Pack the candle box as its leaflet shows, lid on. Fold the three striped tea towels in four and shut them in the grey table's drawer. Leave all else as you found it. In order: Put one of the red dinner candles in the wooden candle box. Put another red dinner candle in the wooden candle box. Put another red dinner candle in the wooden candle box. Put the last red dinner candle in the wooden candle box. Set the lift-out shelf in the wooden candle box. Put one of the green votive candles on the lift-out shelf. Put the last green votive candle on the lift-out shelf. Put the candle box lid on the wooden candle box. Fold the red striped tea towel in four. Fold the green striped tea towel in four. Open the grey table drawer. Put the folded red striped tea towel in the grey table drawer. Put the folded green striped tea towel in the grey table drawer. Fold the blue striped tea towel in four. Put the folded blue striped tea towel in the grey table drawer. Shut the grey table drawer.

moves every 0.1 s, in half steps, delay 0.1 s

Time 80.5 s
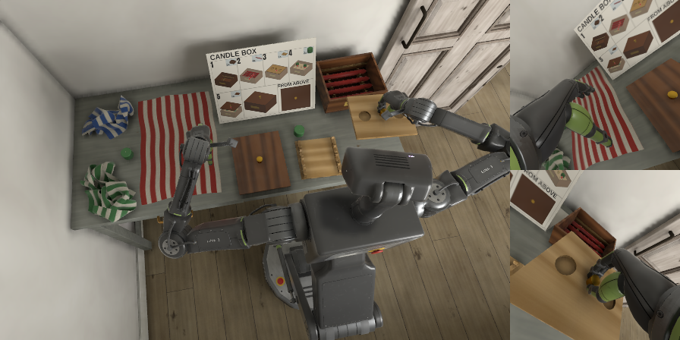C567 R609771419499600505476495597010t515532624i524557626m506557625r490543556l478542551e683730359 L448755372499600500519500402096t515512623i521394624m504394625r487393622l472396602e431753292

R477494547500492500500
R477498545500492500500
R477498547500492500500
R479496547500492500500
R479496547
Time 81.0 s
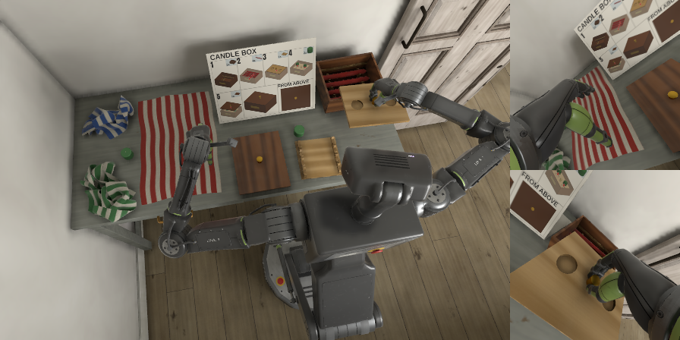C567 R602771433499600504469496595010t515532624i524557626m506557625r490543556l478542551e676730370 L448755372499600500519500402096t515512623i521394624m504394625r487393622l472396602e431753292

R481498548502498500500
R481498548
R483500548
R483500548
R483500548
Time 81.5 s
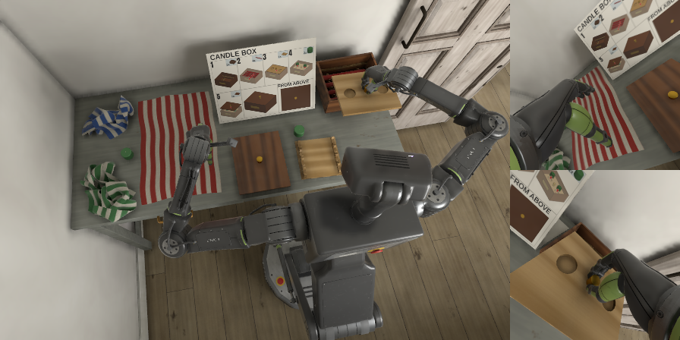C567 R597771447499600504467496594010t515532624i524557626m506557625r490543556l478542551e668731379 L448755373500600500519500402096t515512623i521394624m504394625r487393622l472396602e431753292

R483498546
R483498546
R483498548
R483500548
R483502546
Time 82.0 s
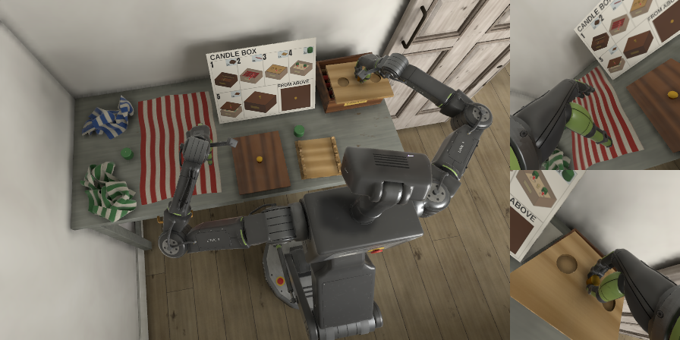C567 R592772461499600504467496594010t515532624i524557626m506557625r490543556l478542551e658732386 L448755372500600500519500402096t515512623i521394624m504394625r487393622l472396602e431753292

R489506542
R492508535t501517495m500493497
R496506523
R499502512
hold
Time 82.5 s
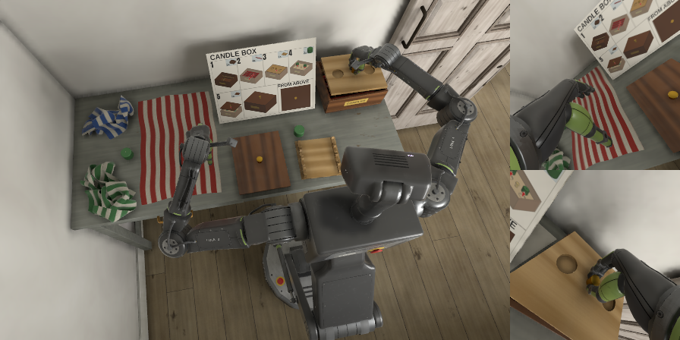C567 R589775470499600504467496594010t515532624i524557626m506557625r490543556l478542551e651733390 L448755373500600500519500402096t515512623i521394624m504394625r487393622l472396602e431753292

hold
hold
hold
hold
hold
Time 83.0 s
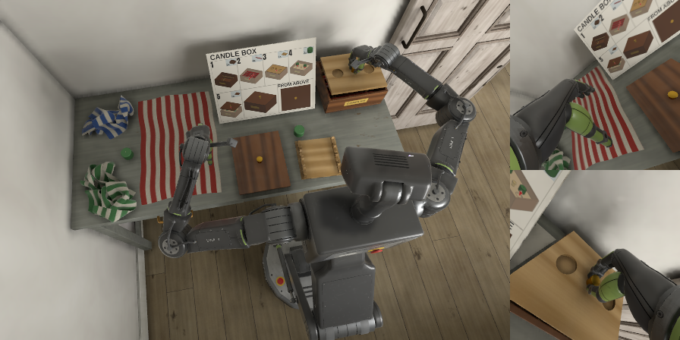C567 R589775471499600504467496594010t515532624i524557626m506557625r490543556l478542551e651733390 L448755372500600500519500402096t515512623i521394624m504394625r487393622l472396602e431753292

R502496496
hold
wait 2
R502498498
R502500498
R502504498502498500500
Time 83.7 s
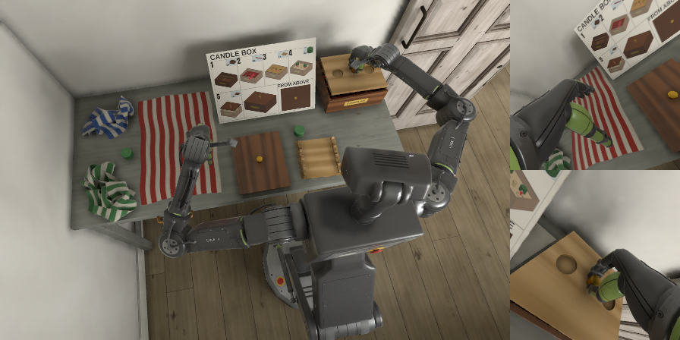C567 R589775470499600504467496594010t515532624i524557626m506557625r490543556l478542551e651733390 L448755372500600500519500402096t515512623i521394624m504394625r487393622l472396602e431753292

R500506498
R500508496504498498500
R500508496
R502506498
hold
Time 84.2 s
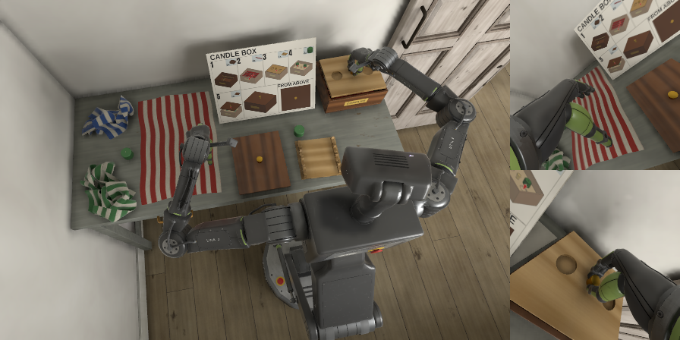C567 R588778470500600507466494594010t515532624i524557626m506557625r490543556l478542551e652734390 L448755372500600500519500402096t515512623i521394624m504394625r487393622l472396602e431753292

R502498498
R502498498502498500500
hold
R502496498500500500500
hold
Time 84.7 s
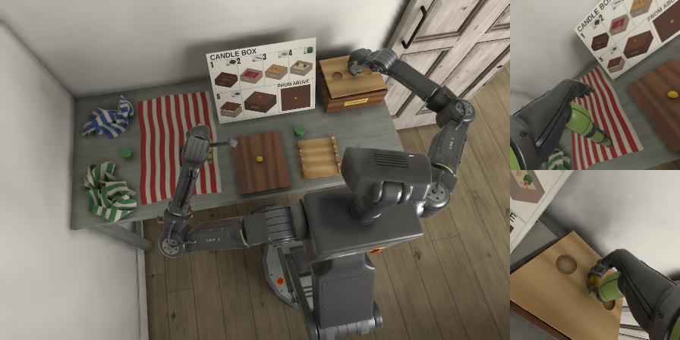C567 R589779470500600507465493593010t515532624i524557626m506557625r490543556l478542551e652735390 L448755372500600500519500402096t515512623i521394624m504394625r487393622l472396602e431753292

R502496498
R504500498
R504504498
R502506498
R502508498
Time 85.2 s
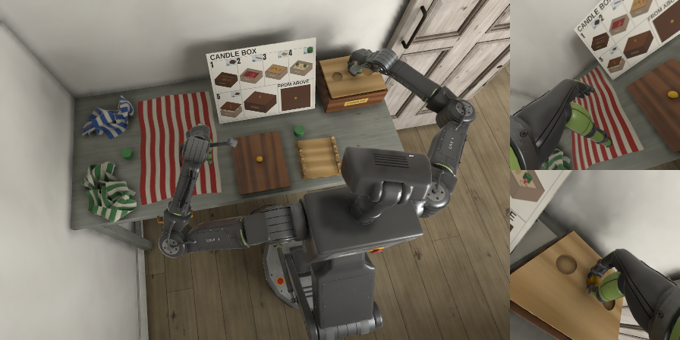C567 R589780470500600507465494594010t515532624i524557626m506557625r490543556l478542551e652735390 L448755372500600500519500402096t515512623i521394624m504394625r487393622l472396602e431753292

R502510498
R502510498
R502508500
R502504500
R500500498
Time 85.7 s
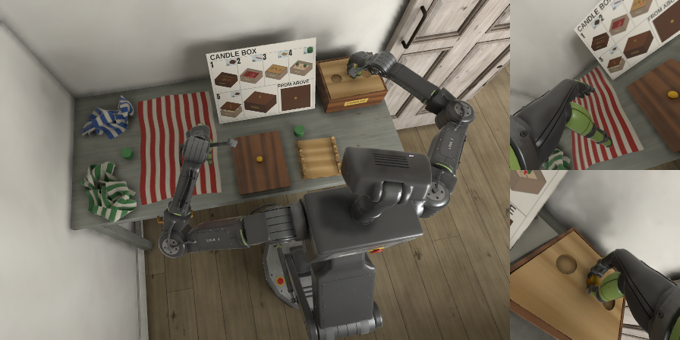C567 R589783471500600507465494594010t515532624i524557626m506557625r490543556l478542551e652737390 L448755372500600500519500402096t515512623i521394624m504394625r487393622l472396602e431753292

hold
hold
hold
R502500498
R502502498
R502506498
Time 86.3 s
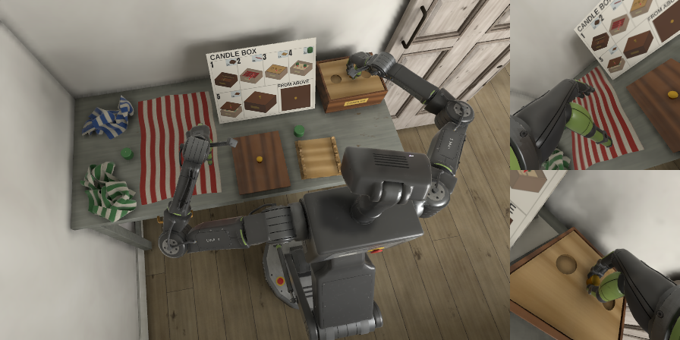C567 R589784470500600507465494593010t515532624i524557626m506557625r490543556l478542551e652737390 L448755372500600500519500402096t515512623i521394624m504394625r487393622l472396602e431753292

R502510498
R502514498
R502516500
R502516500
R502516498
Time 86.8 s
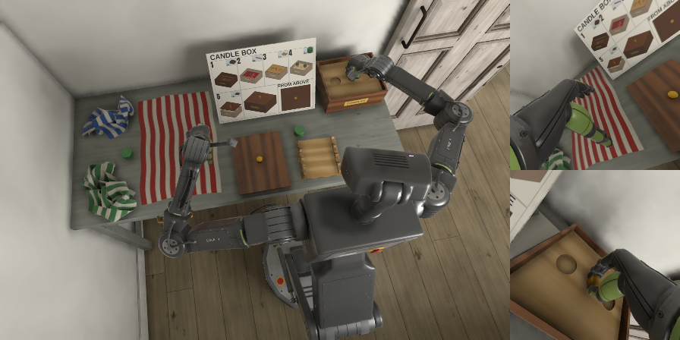C567 R589788471500600507465494593010t515532624i524557626m506557625r490543556l478542551e652739390 L448755372500600500519500402096t515512623i521394624m504394625r487393622l472396602e431753292

R502514498e500498500
R502512498e500498500
R502506498
R502504498
hold
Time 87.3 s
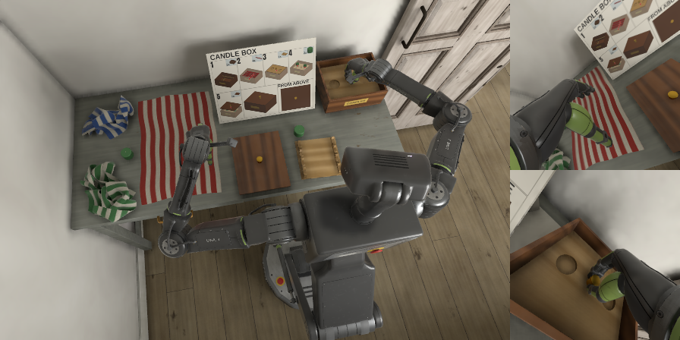C567 R589792471500600507465493594010t515532624i523557626m506557625r490543556l478542551e651739390 L448755372500600500519500402096t515512623i521394624m504394625r487393622l472396602e430753292

hold
Rt502512496i499493498m500494497
R502500498t501504499i500498499m500498499
Rt500499500i500501500m500501500
Rt500497500i500503500m500503500
Rt500495500i500505500m500505500
R502498498t500490500i500513500m500513500r500498504l500498504
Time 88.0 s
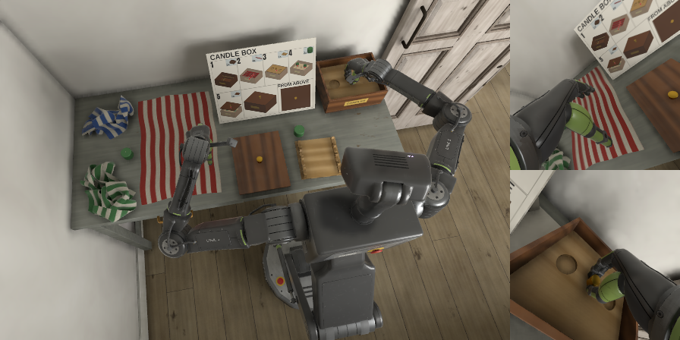C567 R589792471500600507465494594016t515529624i524560626m506560625r490543556l478542551e651739390 L448755372500600500519500402096t515512623i521394624m504394625r487393622l472396602e430753292

Rt500490500i500510500m500511500r500499503l500499503
Rt501491500m500506500r500498507l501498506
Rr500499504l500500503
Rt501494500i500503500m500502500l500500503
Rt500495500r500500502l500500502
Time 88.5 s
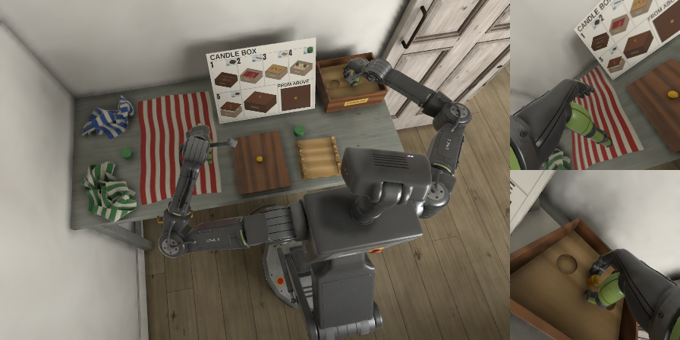C567 R589792471500600507465494593037t515518624i524570626m506570625r490540562l478540557e651739390 L448755372500600500519500402096t515512623i521394624m504394625r487393622l472396602e430753292

R502494500t500495500m500503500r500500502
R502486498r500500502
R500474498t500502500i500502500m500503500r500500502l501500501
R502456498t500504500m500502500
R502438496t500502500i500504500m500503500l500499501
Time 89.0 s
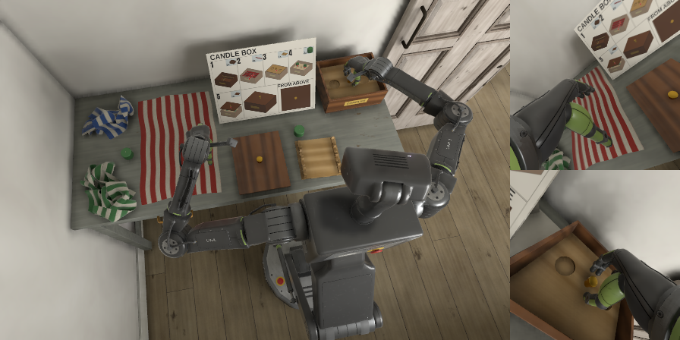C567 R589787470501600507465494593043t515516624i524574626m506575625r490540565l479540559e652737390 L448755372500600500519500402096t515512623i521394624m504394625r487393622l472396602e430753292

R498436484t500501500l500499501
R492444467498500500500t500498500i500503500m500503500
R488466443496502500500
R483484423494502501500t500497500i500503500m500503500
R480494414494500501500
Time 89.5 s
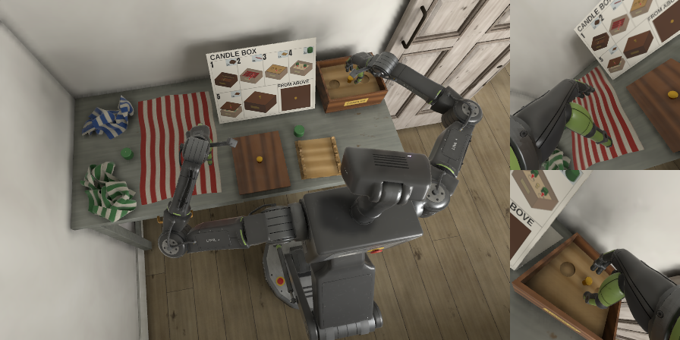C567 R586775459500600505466496594048t515515624i524578626m506578625r490540566l479539560e656732387 L448755372500600500519500402096t515512623i521394624m504394625r487393622l472396602e430753292

R480498414494500501500t500498500i500503500m500503500
R476500414494502501500t500498500
R471500417494502501500
R456504428
R441508442
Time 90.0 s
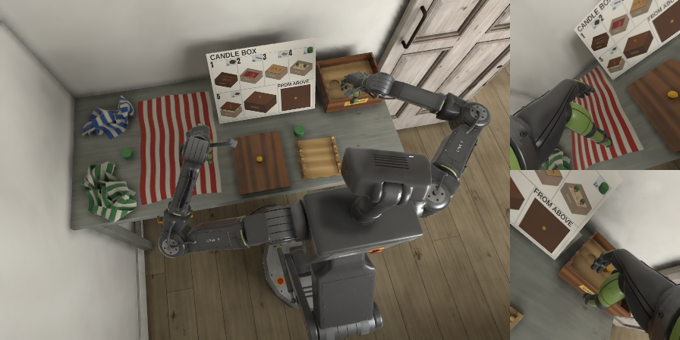C567 R578776436500600501467499594053t515513624i524581626m506581625r490540566l479539560e659732386 L448755372500600500519500402096t515512623i521394624m504394625r487393622l472396602e430753292

R430512453
R423512458t500499500i500501500m500501500
R419512461
R421512461
R421512459498500500500
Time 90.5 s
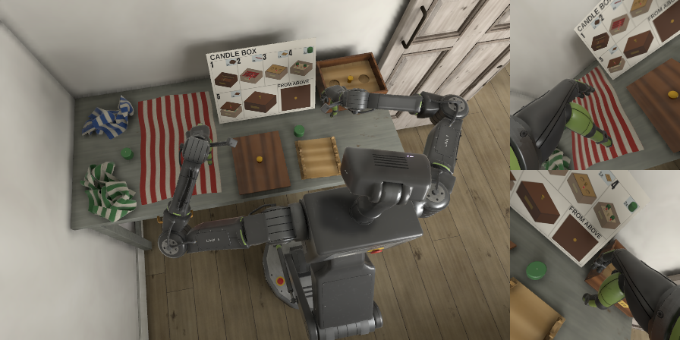C567 R556780425500600501467499594055t515512624i524582626m507582625r490540566l479539560e642733394 L448755372500600500519500402096t515512623i521394624m504394625r487393622l472396602e430753292

R423514460
R428522464
R436532469
R453542479
R468548487
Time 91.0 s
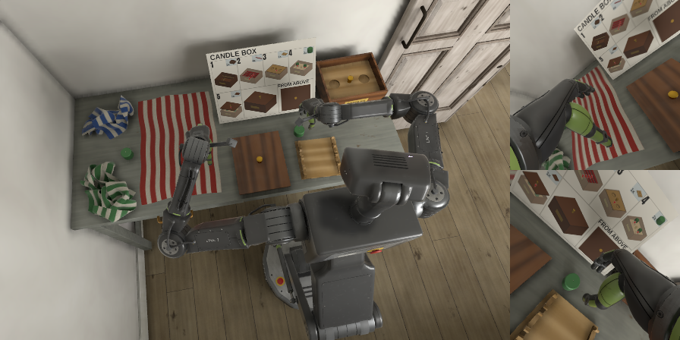C567 R537788416500600500467501594055t515512624i524582626m507582625r490540566l479539560e623738399 L448755372500600500519500402096t515512623i521394624m504394625r487393622l472396602e430753292

R481538494
R491524495
R498510498
hold
R502498498
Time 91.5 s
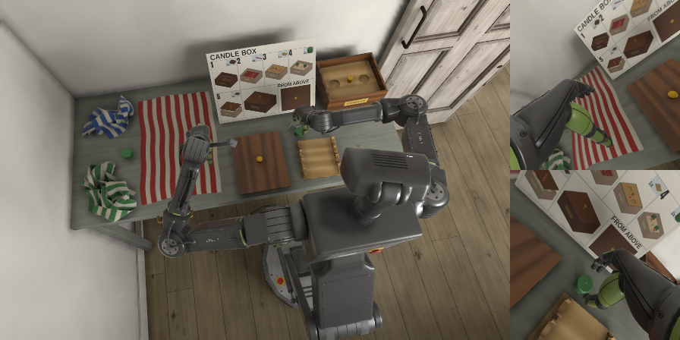C567 R534794415500600500467500594055t515512624i524582626m507582625r490540566l479539560e620741399 L448755372500600500519500402096t515512623i521394624m504394625r487393622l472396602e430753292

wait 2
R502502500
R502508500502500500500t500501500m500499500
R504520498
R504528498502500502500t500502500i500499500
R504532500504500502500t500501500
